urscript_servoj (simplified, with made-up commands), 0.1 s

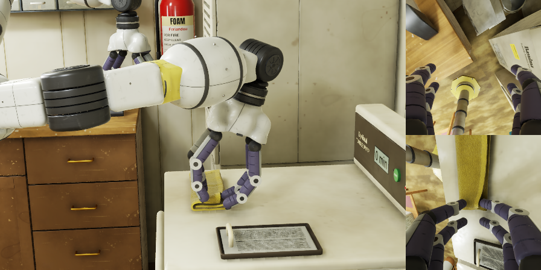R joints 100 33 -96 70 -71 106 -139, 755 -350 925, -31 1 -95, 95 -4 -31, 35, tips 29 -30 234, 29 31 234, -29 30 234, -29 -31 234. L joints -13 130 13 114 -55 72 -5, 547 555 1007, 0 0 -100, 83 -55 0, 202, tips 29 117 235, 29 -117 234, -29 -117 234, -29 117 234. Torso joints 536. Camera 591 -1891 1471, 8 96 -25, 100 -9 -3
right: servoj([1.7381, 0.5791, -1.6732, 1.2233, -1.2342, 1.8567, -2.4311])
right: rq_move(210)
right: set_thumb([0.029, -0.030, 0.234])
right: set_index([0.029, 0.031, 0.234])
right: set_middle([-0.029, 0.030, 0.234])
right: set_ring([-0.029, -0.031, 0.234])
left: servoj([-0.2300, 2.2609, 0.2302, 1.9971, -0.9655, 1.2614, -0.0948])
left: rq_move(0)
left: set_thumb([0.029, 0.117, 0.235])
left: set_index([0.029, -0.117, 0.234])
left: set_middle([-0.029, -0.117, 0.234])
left: set_ring([-0.029, 0.117, 0.234])
set_torso([0.536])

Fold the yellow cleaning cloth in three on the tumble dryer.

right: servoj([1.7325, 0.5713, -1.6733, 1.2056, -1.2204, 1.8758, -2.4368])
right: rq_move(218)
right: set_thumb([0.029, -0.028, 0.233])
right: set_index([0.029, 0.028, 0.233])
right: set_middle([-0.029, 0.027, 0.234])
right: set_ring([-0.029, -0.028, 0.233])
